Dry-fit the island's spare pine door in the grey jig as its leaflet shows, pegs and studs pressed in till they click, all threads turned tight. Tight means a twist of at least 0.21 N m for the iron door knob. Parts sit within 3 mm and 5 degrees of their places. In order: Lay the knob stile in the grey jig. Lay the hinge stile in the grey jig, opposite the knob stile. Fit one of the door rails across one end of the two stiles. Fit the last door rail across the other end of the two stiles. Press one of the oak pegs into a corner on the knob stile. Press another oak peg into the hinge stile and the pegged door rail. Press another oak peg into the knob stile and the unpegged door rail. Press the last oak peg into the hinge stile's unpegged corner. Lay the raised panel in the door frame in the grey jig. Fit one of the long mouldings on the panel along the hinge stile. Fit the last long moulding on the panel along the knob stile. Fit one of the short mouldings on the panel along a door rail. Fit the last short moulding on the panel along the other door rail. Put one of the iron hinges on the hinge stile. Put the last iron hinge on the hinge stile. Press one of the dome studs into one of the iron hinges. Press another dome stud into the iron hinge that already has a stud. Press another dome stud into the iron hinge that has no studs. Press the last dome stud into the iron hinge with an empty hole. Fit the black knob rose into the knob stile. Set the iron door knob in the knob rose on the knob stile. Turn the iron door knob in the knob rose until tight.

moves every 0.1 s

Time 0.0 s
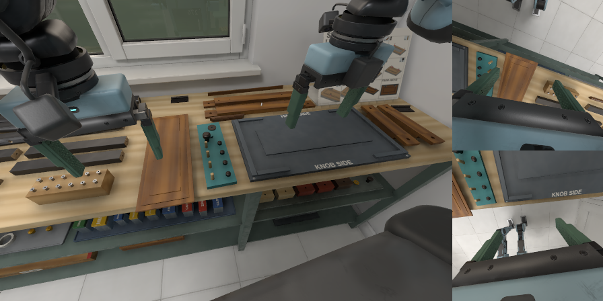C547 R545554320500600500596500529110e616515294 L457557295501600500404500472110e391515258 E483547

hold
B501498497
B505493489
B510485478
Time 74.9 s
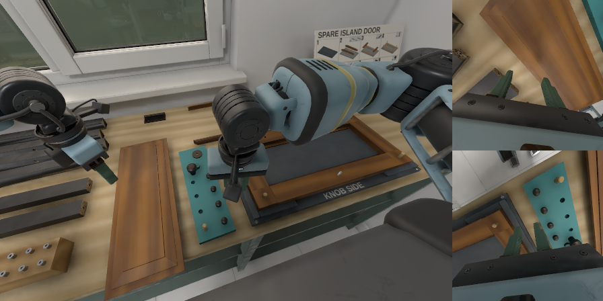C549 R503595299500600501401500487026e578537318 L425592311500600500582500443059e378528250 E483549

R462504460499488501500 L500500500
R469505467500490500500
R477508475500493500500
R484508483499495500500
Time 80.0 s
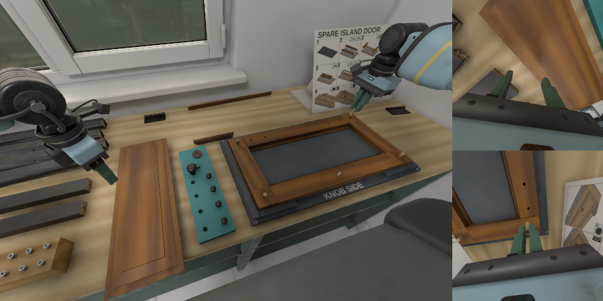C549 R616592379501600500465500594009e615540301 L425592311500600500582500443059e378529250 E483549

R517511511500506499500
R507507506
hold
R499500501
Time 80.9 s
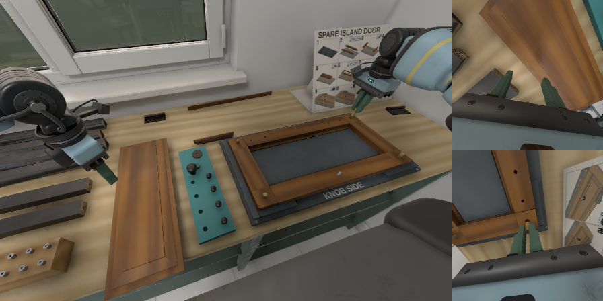C549 R620596382502600500470500595009e611541305 L425592311500600500582500443059e378529250 E483549

R498506501
R499504501500500500500
R500505500
R500507500
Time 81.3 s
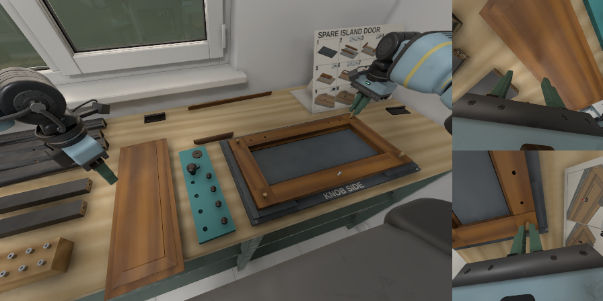C549 R620598382502600501471500596009e611542305 L425592311500600500582500443059e378529250 E483549

hold
hold
hold
R500502500500500500500
R499500500
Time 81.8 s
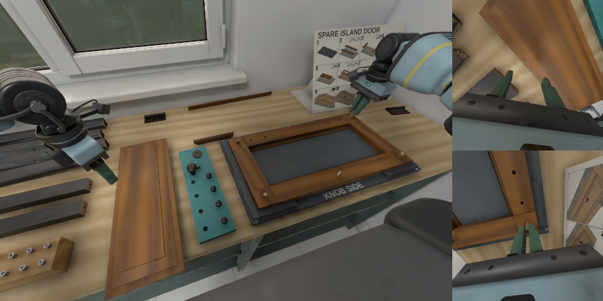C549 R620598382502600501471500596009e611542304 L425592311500600500582500443059e378529250 E483549

hold
hold
R500500500
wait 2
R500501500
R500503500
R500504500
hold
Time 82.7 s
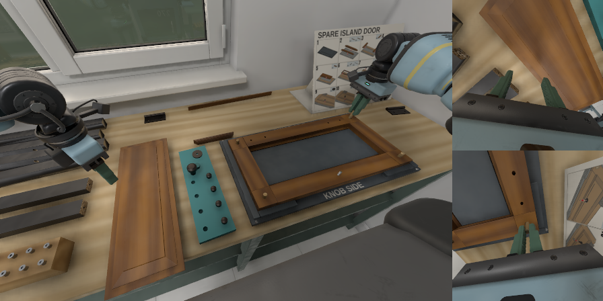C549 R620598382502600501471499596009e612542304 L425592311500600500582500443059e378529250 E483549

R500504500
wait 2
R501504500
R500504500
R499504499
hold
R499504501
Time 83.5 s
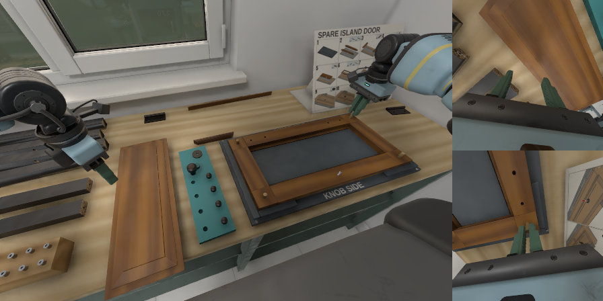C549 R619599381502600501471500596009e612543304 L425592311500600500582500443059e378529250 E483549

hold
R500501501
R500503500
R500505500
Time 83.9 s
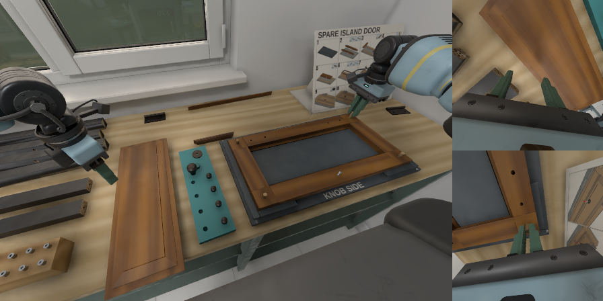C549 R619600382502600501471500596009e611543304 L425592311500600500582500443059e378529250 E483549

R500506500
R500506501
R500506501
R500506501
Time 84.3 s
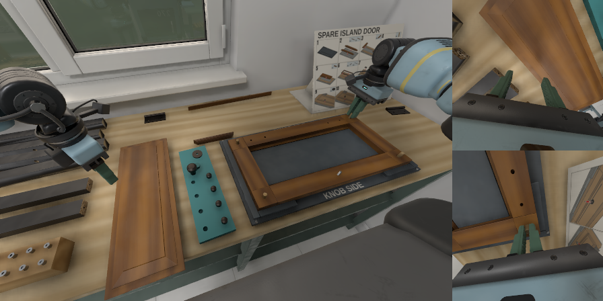C549 R620601382502600501471500596009e611544305 L425592311500600500582500443059e378529250 E483549

R500506500
R500506500
hold
R500507500499500500500
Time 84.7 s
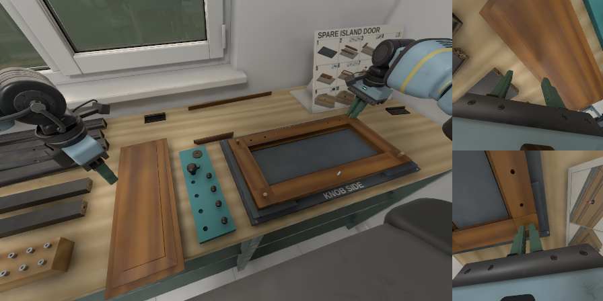C549 R619602382502600501471499596009e612544304 L425592311500600500582500443059e378529250 E483549

hold
R501506500
hold
R500501501
hold
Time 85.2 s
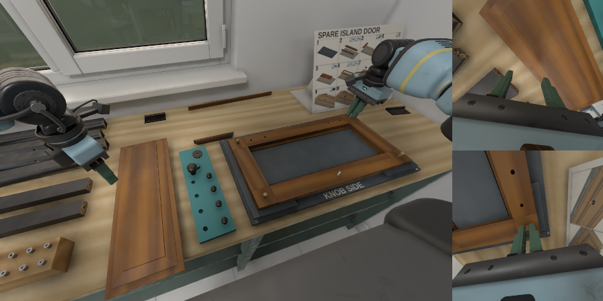C549 R619602382502600500471500596009e611544305 L425592311500600500582500443059e378529250 E483549

hold
hold
hold
R501502501
R501509501
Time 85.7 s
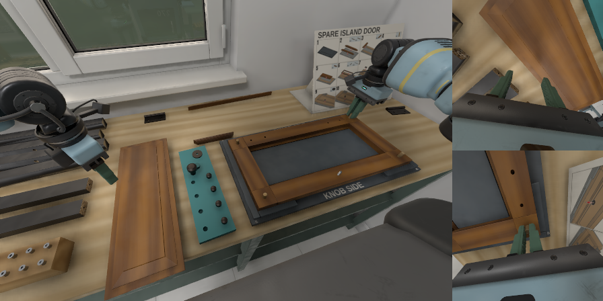C549 R619602382502600500471500596009e611544305 L425592311500600500582500443059e378529250 E483549

R501515501
R501516501
R500511501
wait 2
R500505501
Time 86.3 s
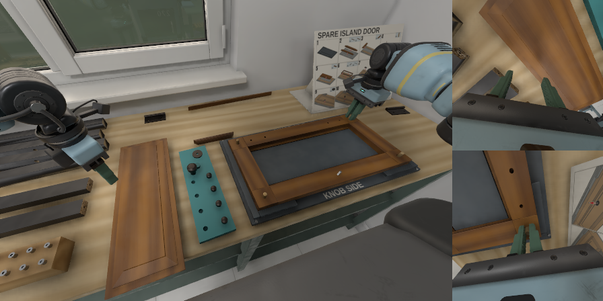C549 R620604382502600501471500596009e611545305 L425592311500600500582500443059e378529251 E483549

R500502501
hold
R500501501500500500513
hold
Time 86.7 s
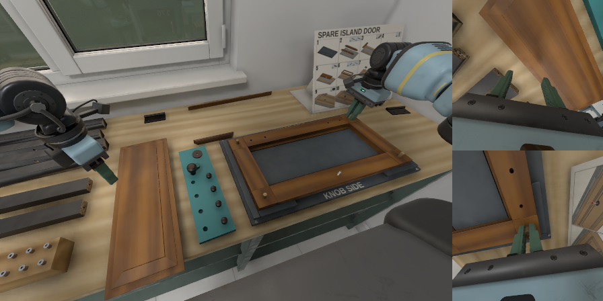C549 R619604382502600500471500596009e611545305 L425592311500600500582500443059e378529250 E483549

hold
hold
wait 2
R500501501501500501500
hold
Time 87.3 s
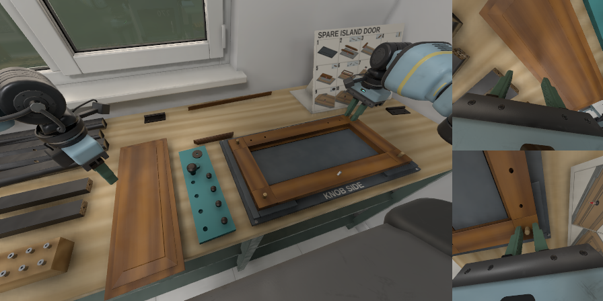C549 R619604382502600500471500596021e611545305 L425592311500600500582500443059e378529250 E483549

R500498500
R500495500500500500478
hold
R500498500
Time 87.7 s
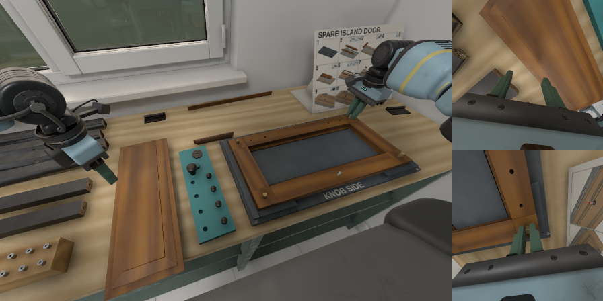C549 R619603382501600501471500596009e611545304 L425592311500600500582500443059e378529250 E483549

hold
hold
R501499501
R503499501
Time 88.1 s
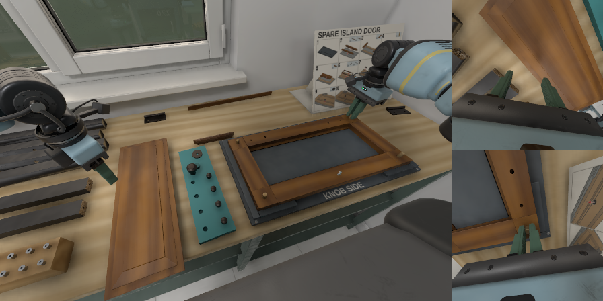C549 R620602382501600501471500596009e611545304 L425592311500600500582500443059e378529250 E483549

hold
R501500501501500500513
hold
hold
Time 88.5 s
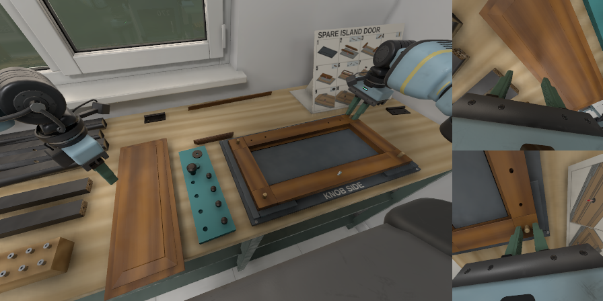C549 R620602382501600501471499596022e611545304 L425592311500600500582500443059e378529250 E483549

R500500500
hold
hold
R496488498 L511500494500505501540
R487477496499501500540 L524500486501511501540
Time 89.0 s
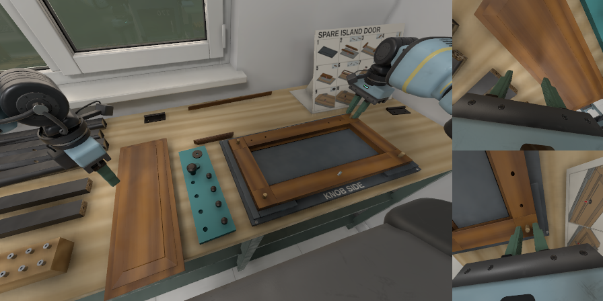C549 R619599381501600502471499596024e612544304 L428592309500600500579500438068e378528250 E483549

R468478492499502500540 L536500480502516502540
R450486488498502499540 L543500476502520502535
R439493486498502499540e503495498 L549500473502523502500
R433497485498503500540e497495502 L552501471502524502500e519493519
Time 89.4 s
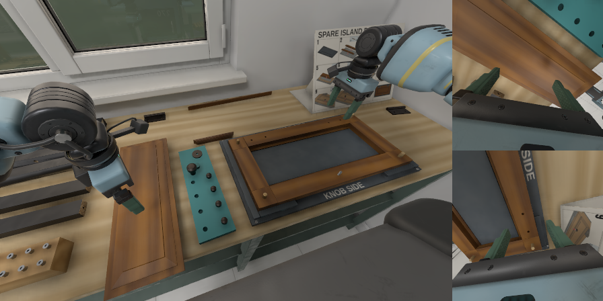C549 R597593377502600500474501597082e615541302 L447592298497600504556505418110e382527255 E483549

R432499483498503500535e491498506 L554501471502525501500e524491521
R431499483497503500500e485499510 L554501471503525501500
R431501484497504500500e479501514 L549503473503522501500
R431501485498503500500e475501516 L543504477502519500500
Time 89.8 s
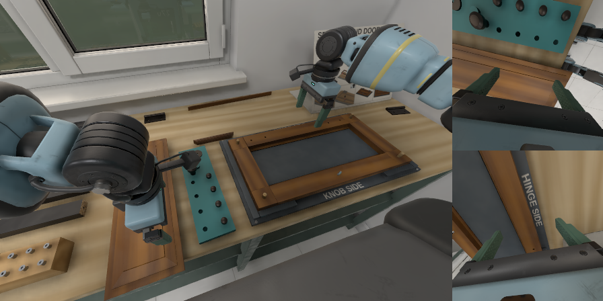C549 R571593371502600497479503598110e609541306 L466593287497600509528509405110e394524265 E483549

R431501484498503500500e472501516 L535507481501516500500
R431500484498503500500e469499515 L527509485501512500500
R432499484498503500500e462498517 L515506492501507499500
R432500484498503500500e460500515
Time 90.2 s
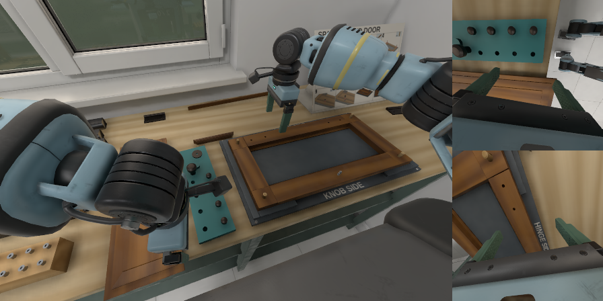C549 R537593363502600494484506599110e595540313 L478596281499599511510511401110e403524271 E483549

R431501484498503501500e456500514
R431501484498503501500e451500513
R432500485498503500500e448500509
R433501484498503500500e446502506
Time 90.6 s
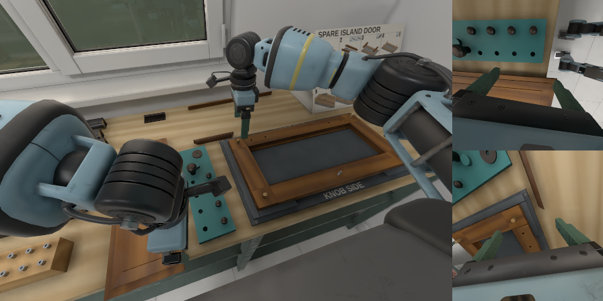C549 R508594357501600491489509599110e574540318 L478596281500599511510511401110e403525270 E483549

R437501485499503500500e448501502
R444504487499503500500e453502498
R455507490499502501500
R467509493499502501500
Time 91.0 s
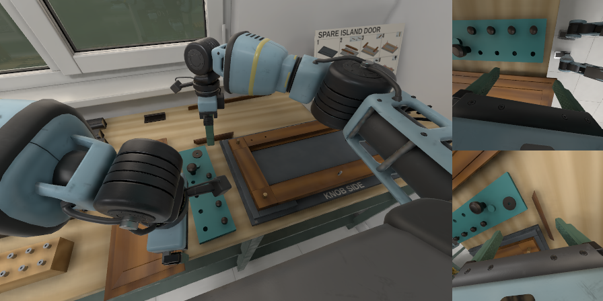C549 R486596351501599489493511599110e554541318 L478595281500599511510511401110e403524270 E483549

R482507496
hold
R500500500
hold
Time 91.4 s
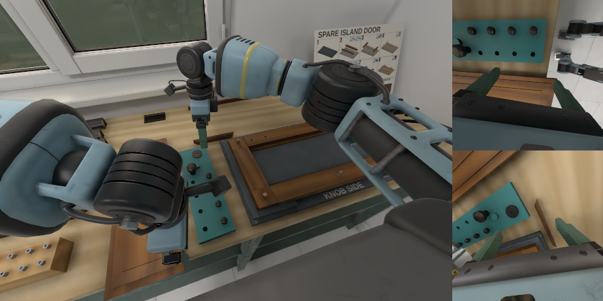C549 R483597351500599489493511599110e549542318 L478595281500599511510511401110e403524270 E483549

hold
B500500501
B501504510
B502510527
B502515545
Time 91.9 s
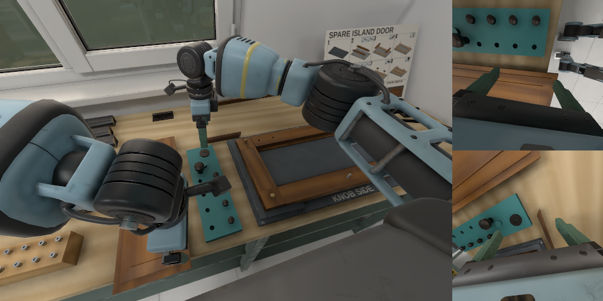C549 R483597351500599488493511599110e552542317 L478595281499599511510511401110e404524272 E483549

L497500500500500500500 B503519557
B503521560
B503519555
B502515543
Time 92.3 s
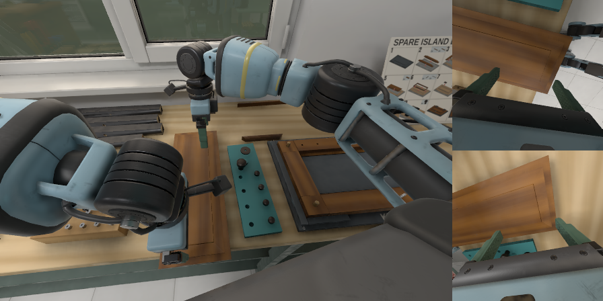C549 R483597351500599488493512599110e553542317 L478595281500599511510511401110e406524272 E483549

B501509526
hold
L502500500
hold
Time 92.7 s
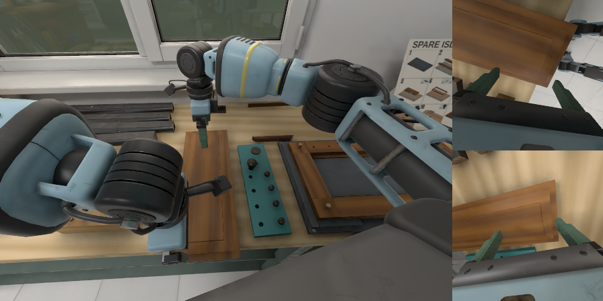C549 R483597351500599489493511599110e549542318 L478595281499599511510511401110e402524270 E483549

hold
hold
hold
hold
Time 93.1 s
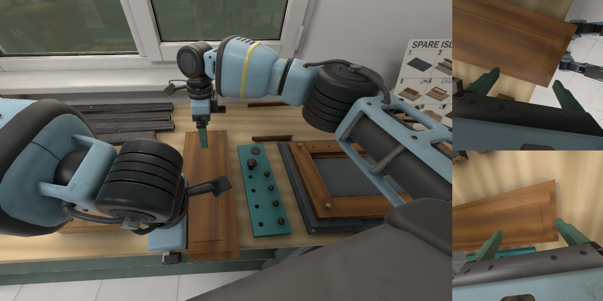C549 R483597351500599489493511599110e549542318 L478596281499599511510511401110e403524271 E483549

R500505501 L512504502500502500500
R500510502 L522507503500503500500
R501509501 L524508503500503500500
L520507503500503500500
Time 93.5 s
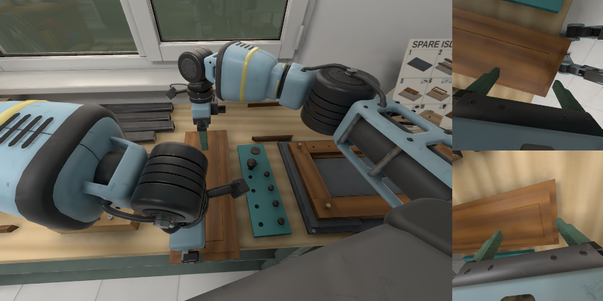C549 R483600351500599488493511599110e549544318 L486598282500599511506511401110e410526274 E483549

L512504502
R499499500
hold
hold
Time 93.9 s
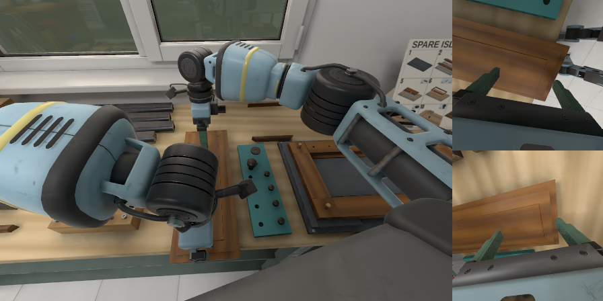C549 R483599351500599489493511599110e549544318 L488599282500599511505511401110e413527276 E483549

hold
R500508500501500500500 L499508500
R500515501501500501500 L499515500
R500516501 L499515500
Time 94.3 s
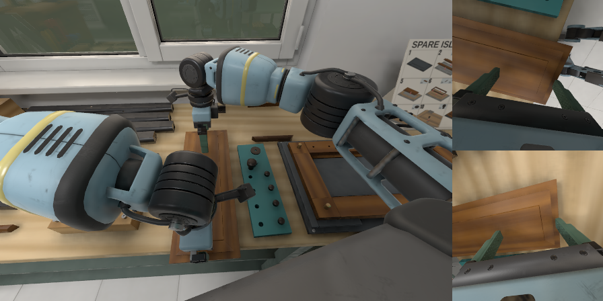C549 R483602351500599489493511599110e550546318 L488602282500599511505511401110e413529276 E483549

R500511501 L500510501500500501500
R500505499 L500505501
R500502499 L500502500
hold
hold
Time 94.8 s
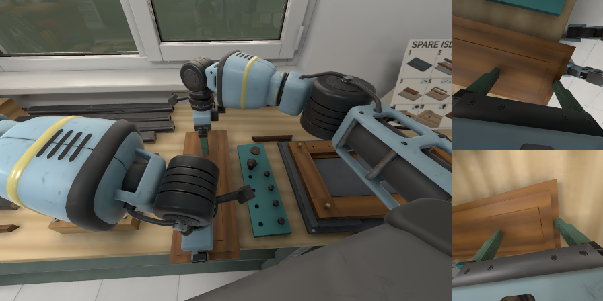C549 R483605352499600490493510599110e550547318 L488604282499599510505510401110e413530277 E483549

R500502498 L500502502
R500502497 L500502503
R500502495 L500502505
R500502494 L499502507
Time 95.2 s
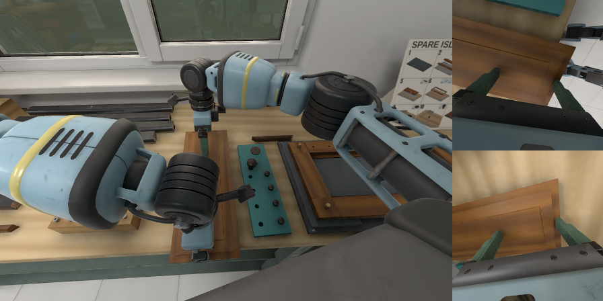C549 R483605351499600491493509599110e550547318 L488604283499600509505509401110e413531277 E483549

R500502494 L499502507
R500501494 L499501507
R500501494 L499501507
hold
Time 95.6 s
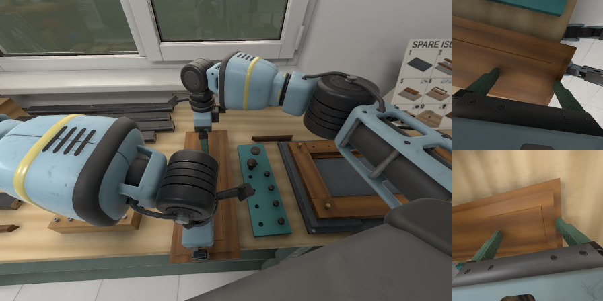C549 R483605350499600492494508599110e552547318 L488605283499600508505508400110e413531277 E483549

hold
R499493494497499501500 L499492507503499501500
R499483494497499502500e501498501 L499482507503499502500e503484498
R499473494497499502500e503486501 L500471507503500503500e504476498
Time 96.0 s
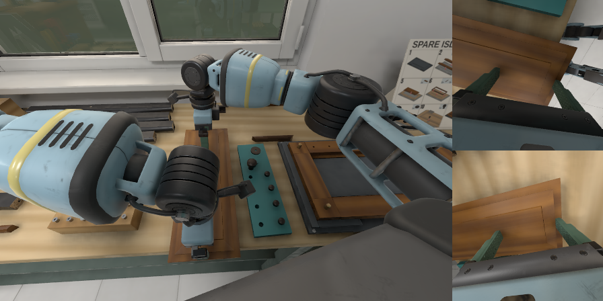C549 R483603350498600491493509599110e552546318 L488603283498600507505507400110e414529276 E483549

R500470493497500503500 L501466507502500503500
R499472493497500503500 L500469507
R499479493496499502500 L500476507502499502500
R498489493 L499486507
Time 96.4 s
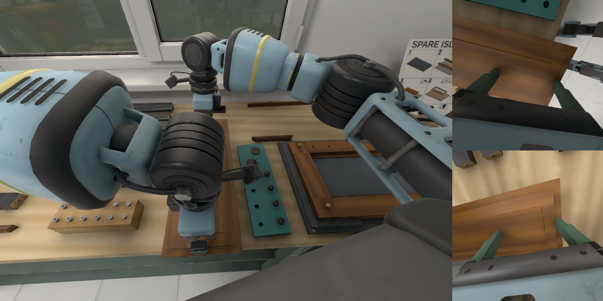C549 R483591351494599490493509599110e554541318 L488590283495600506505507400110e415521275 E483549

hold
R499499493
hold
B500499499
B500497491
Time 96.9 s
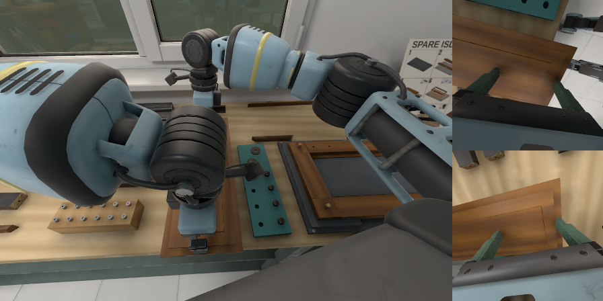C549 R483590350494599490493510599110e555540318 L488589283494600506505506400110e416521275 E483549

B499491476
R500499494 B498485459
B497480445
B497477436
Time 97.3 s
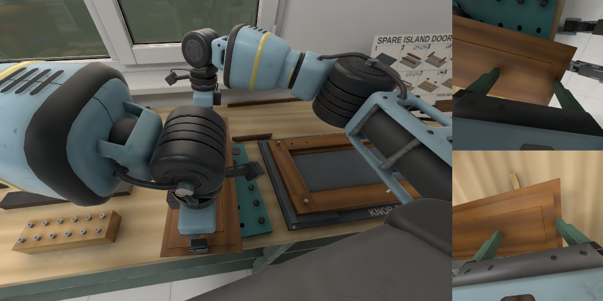C549 R484590351494599490493510599110e555540318 L488589283494600506505506400110e416521275 E483549

B497476432
B497476434
B497478440
B497483451
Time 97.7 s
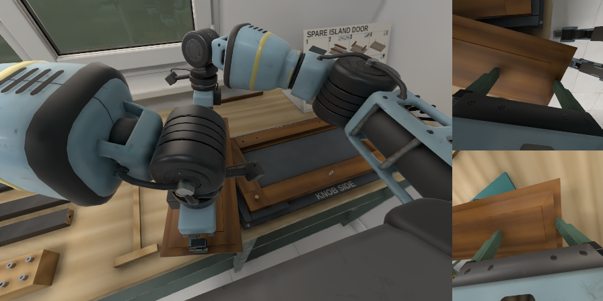C549 R483590351493599490493510599110e554540318 L488589283494600506505506400110e415521275 E483549

B498488466
B499494483
B501497490
B502494481
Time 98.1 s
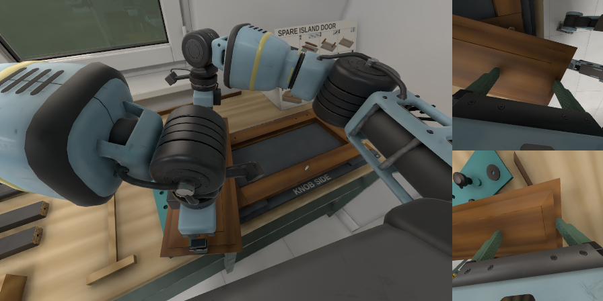C549 R483590351493599490493510599110e554540319 L488589283494600506505506400110e415521275 E483549

L499498507503500500500 B504488464
B505482448
B505478438
B505476433
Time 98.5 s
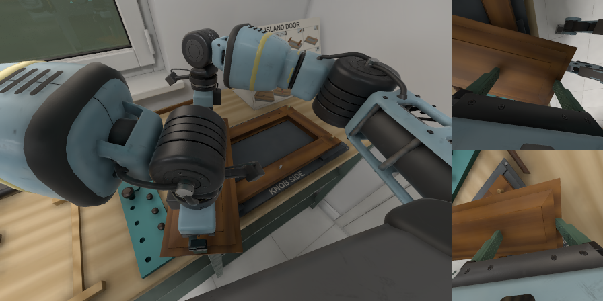C549 R484590350494599490493510599110e554540318 L488589283494600506504506400110e415521275 E483549

B506476433
B506478438
B505482448
B503487462
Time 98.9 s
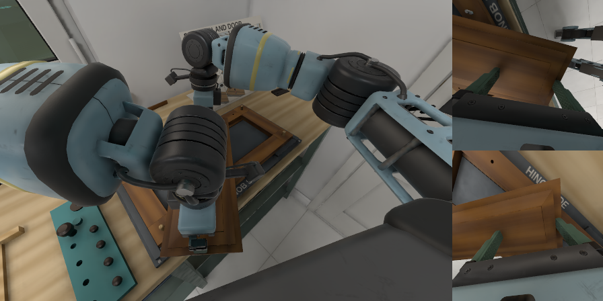C549 R483590350493599490493510599110e554540318 L488589283494600506504506400110e415521275 E483549

B501493479
hold
hold
hold
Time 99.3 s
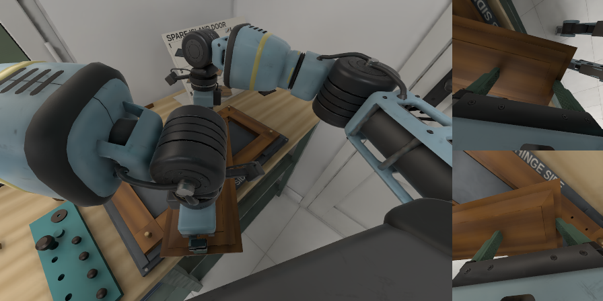C549 R483590351494599490493510599110e554540319 L488589283494600506504506400110e416521275 E483549

hold
hold
hold
hold
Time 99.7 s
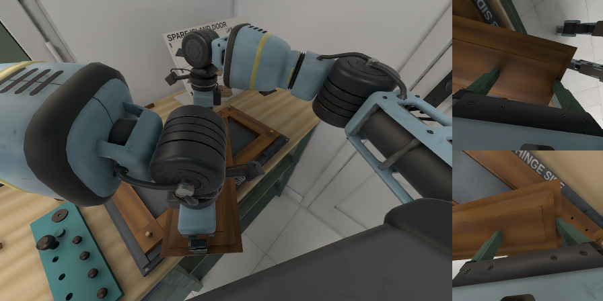C549 R483590351494599490493510599110e554540318 L488589283494600506504506400110e415521275 E483549

R503500500498505499500 L491499513503505500500
R507502507498510499500 L482500520503511499500
R509503510497513499500 L478500524503514499500
R509503509497514499500 L478500524503514499500
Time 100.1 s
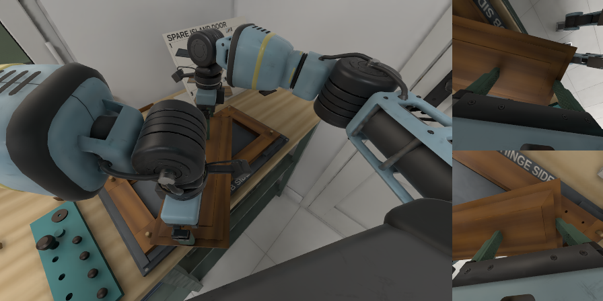C549 R486591355493599491506510599110e555541318 L482590288496600507491506401110e409523273 E483549

R509502508497514499500 L479501525503514498500
R509502506497514499500 L479501525502515498500
R509502505497514500500 L479501526502515498500
R508503504497514500500 L480501526503514498500
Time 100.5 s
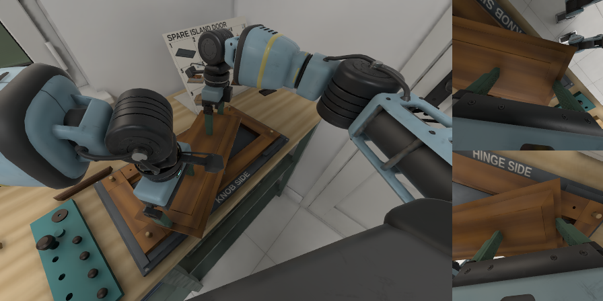C549 R491592360493599491525510596110e558541319 L475591295499600507472506404110e400527269 E483549

R508503503497514499500 L482501526503514498500
R507503502497514499500 L482501526502515498500e487504492
R507503500497514500500 L483501526501515498500
R507504498497514500500 L484502525501514497500
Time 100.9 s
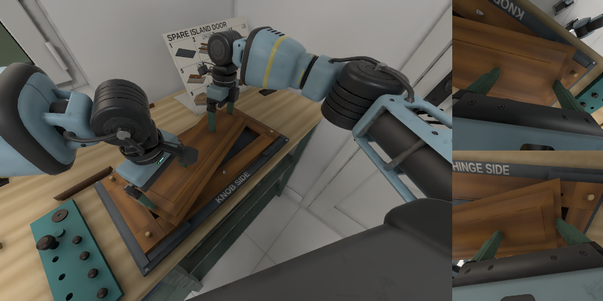C549 R496594364493599492546511588110e560542319 L466592304503600506453507412110e395529266 E483549

R507505495497514500500e510500501 L487502523501514497500
R507505492496514499500 L488503521501514497500
R507505488496513499500 L491504516501514496500
R506506485496511499500 L494504511500512496500
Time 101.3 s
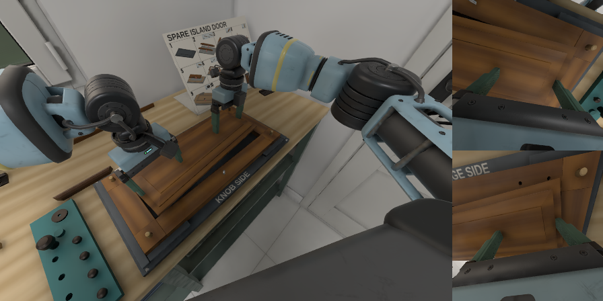C549 R502597362494599491566511575110e566543319 L459595312508600503434507425110e392533265 E483549

R502504487497507500500 L499502507501507497500
hold
L504498504502501499500
hold
